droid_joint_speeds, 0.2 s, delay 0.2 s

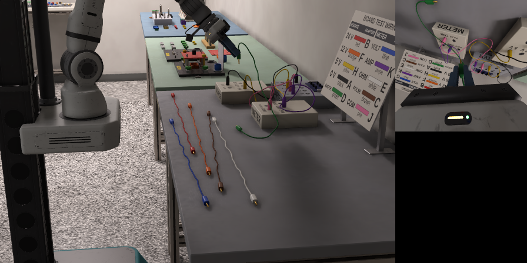R joints -22 9 123 -65 29 62, 575 101 219, 64 -22 -73, -10 93 -36, 11. Torso joints 462. Base. Camera 218 -1826 590, 11 94 -32, 99 -12 -1

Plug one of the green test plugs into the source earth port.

[-0.38, 0.27, -0.22, 0.03, 0.00, 0.72, 1.00, 0.000, 0.000, 0.000, 0.00]
